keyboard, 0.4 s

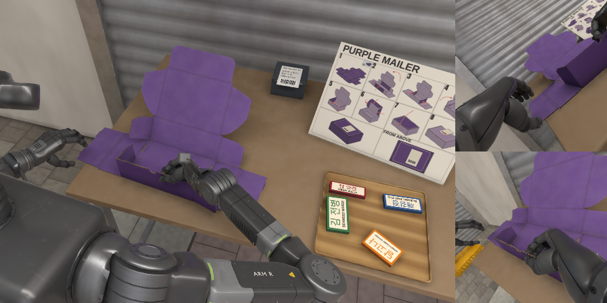R -170 806 644, -80 60 5, 11 6 99, 0, tips 18 42 122, 22 55 124, 4 54 123, -12 50 119, -27 55 109. L -435 809 736, 38 80 47, -50 61 -62, 50, tips 15 -14 125, 21 -79 126, 4 -80 125, -12 -80 122, -28 -82 110. Base. Camera 1651, 0 74 68, 100 -1 0

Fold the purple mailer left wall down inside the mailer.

R> d5 r22 w11 k7 j3 L> d2 w6 e1
